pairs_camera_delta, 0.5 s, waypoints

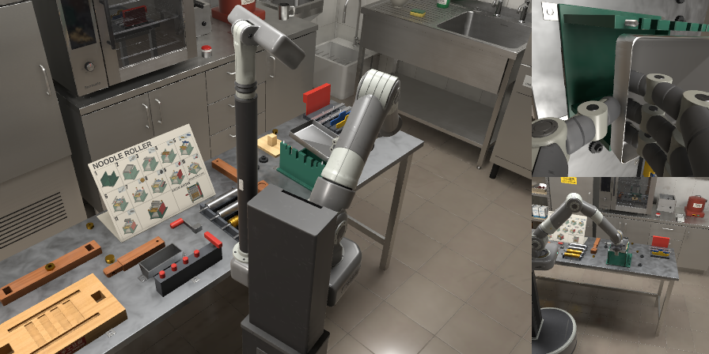R 296 -95 1986, -44 35 83, -54 -84 7, 0, tips 0 -12 175, 30 10 178, 0 10 178, -30 9 178. Base. Camera 2115, 1 -81 -59

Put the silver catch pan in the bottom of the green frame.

position x=-3 y=+25 z=+24 rotation rx=-5.1 ry=+2.9 rz=-4.2 thumb thumb_x=+0 thumb_y=+15 thumb_z=-5 index index_x=+0 index_y=-16 index_z=-8 middle middle_x=+0 middle_y=-16 middle_z=-8 ring ring_x=+0 ring_y=-15 ring_z=-8
